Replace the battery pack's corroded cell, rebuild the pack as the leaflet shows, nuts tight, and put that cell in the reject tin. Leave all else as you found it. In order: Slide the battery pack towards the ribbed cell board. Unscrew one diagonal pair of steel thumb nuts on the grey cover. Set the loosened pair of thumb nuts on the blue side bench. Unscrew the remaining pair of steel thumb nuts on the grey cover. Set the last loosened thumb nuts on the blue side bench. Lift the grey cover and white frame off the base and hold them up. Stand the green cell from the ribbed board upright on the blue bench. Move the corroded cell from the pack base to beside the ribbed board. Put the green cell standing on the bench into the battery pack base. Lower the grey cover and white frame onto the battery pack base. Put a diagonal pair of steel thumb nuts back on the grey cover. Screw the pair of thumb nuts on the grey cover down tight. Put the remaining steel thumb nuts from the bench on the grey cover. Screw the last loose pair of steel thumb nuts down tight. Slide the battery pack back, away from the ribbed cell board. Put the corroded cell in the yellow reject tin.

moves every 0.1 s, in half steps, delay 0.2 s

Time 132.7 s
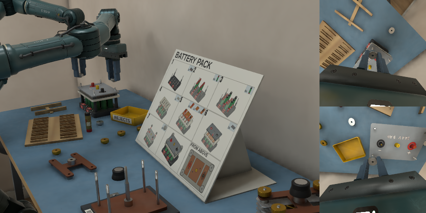C517 R450590628500600500429500571023e440543555 L414590653500600500563500578022e346519679

R500520500 L500520500
R500516500 L500514500
R500512500 L500512500
R500514500 L500514500
R500514500 L500514500
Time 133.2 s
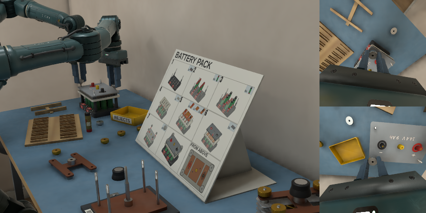C517 R450595628500600500429500571023e440545555 L414595653500600500563500578022e346521680

R500512500 L500512500
hold
hold
R502504501500548500500 L500502500499550502500e502502501
R502504501500598500500 L500502500499598502500
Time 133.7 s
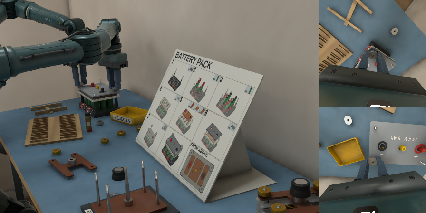C517 R450596629500600500429500571023e440546555 L414597653501600500563499578022e347522680

R502504501500622500500 L500502500500622500500
R502504501498626499500 L500502500500624500500
R502504501498626499500 L500502500502624501500e501510503
R502506501498626499500 L500502500502624501500
R502506501498626499500 L500502500502624501500
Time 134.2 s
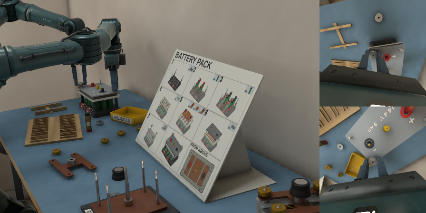C517 R450596629500600500521500598023e440546555 L414597653500600500599500488022e347525681

R502506501498626499500 L500502500500626500500
R502506501498626499500 L502502501502626501500e501510503
R502506501498624499500 L502502501502622501500
R502506501498626499500 L502502501502624501500
R502506501500626500500 L502502501502624501500e499506502
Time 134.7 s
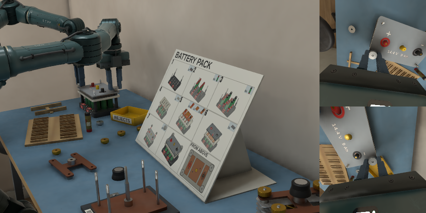C517 R450596628500600500597500524023e440547555 L414597653501600501532501405022e346528682

R502506501500626500500 L502502501502624501500
R502506501498626499500 L502502501502626501500
R502506501498626499500 L502502501500624500500e499506502
R502506501498628499500 L502502501500624500500
R502506501499628497500 L502502501501626498500
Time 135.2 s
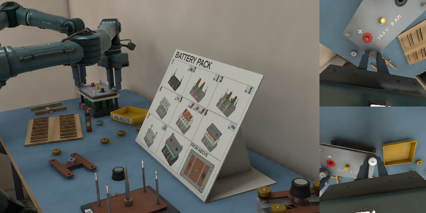C517 R450597628499600500564501423023e440547555 L414597653501600500429501429022e346531683

R502506501498626499500 L502502501501624498500
R502506501498626499500 L502502501500624500500e499506502
R502506501498626499500 L502502501500624500500
R502506501498626499500 L501502498501626498500
R502506501498622499500 L500502500501622498500
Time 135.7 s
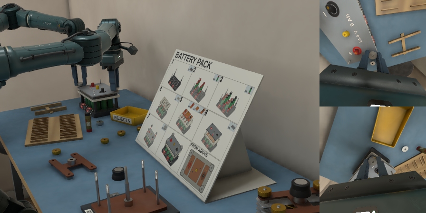C517 R450597629500600501458501409023e440547554 L414597653501600500406501533022e346533683

R502506501498610499500 L500502500500610500500e500502500
R502506501498592499500 L500502500500590500500
R502506501500570500500 L500502500500568500500
R502506501500548500510 L500504500500546500510
R502506501500526500507 L500504500500524500509
